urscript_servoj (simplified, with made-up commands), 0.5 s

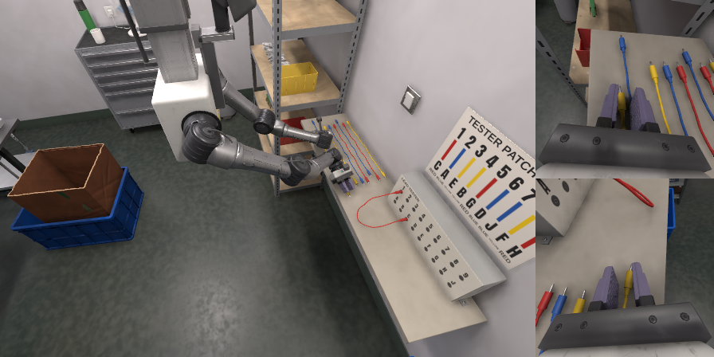R joints 56 3 -88 41 12 -97 -57, 640 -197 27, 29 -83 -47, -95 -33 0, 23. L joints 39 -7 -25 42 -50 -97 -75, 617 218 31, 14 88 -46, 99 -15 1, 21. Torso joints 454. Base. Camera 162 -858 1004, 9 63 -77, 99 -17 -3
right: servoj([0.9858, 0.0580, -1.5315, 0.7095, 0.2043, -1.6862, -1.0032])
right: rq_move(193)
left: servoj([0.6866, -0.1164, -0.4305, 0.7332, -0.8697, -1.6897, -1.3170])
left: rq_move(199)
set_torso([0.454])
set_base([0.000, 0.000, 0.0000])

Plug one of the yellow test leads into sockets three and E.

right: servoj([0.9778, 0.0422, -1.5329, 0.6748, 0.1999, -1.6641, -0.9998])
left: servoj([0.6719, -0.1105, -0.4316, 0.7559, -0.8697, -1.6928, -1.3221])
set_base([0.000, 0.000, -0.0001])
